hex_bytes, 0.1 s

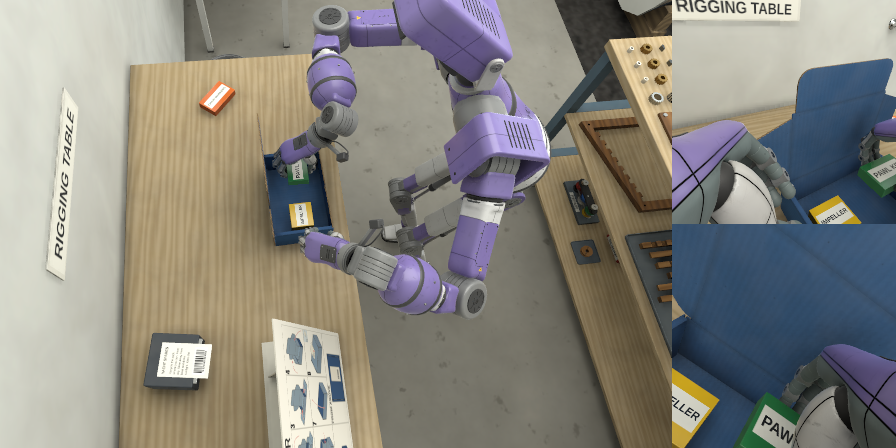R -33 1141 636, 0 100 0, -99 0 -16, 50, tips 15 12 125, 21 77 125, 4 77 125, -13 77 121. L 36 1041 419, 4 82 57, 100 0 -6, 21, tips 15 -29 124, 21 -65 126, 4 -65 125, -13 -65 121. Base. Camera 2108, 6 92 39, 100 -6 0

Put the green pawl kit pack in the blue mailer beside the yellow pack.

8147FB802800800800A25800800800800800800800800800800800800800800800800800800C72800800800800800800800800800800800800800800800
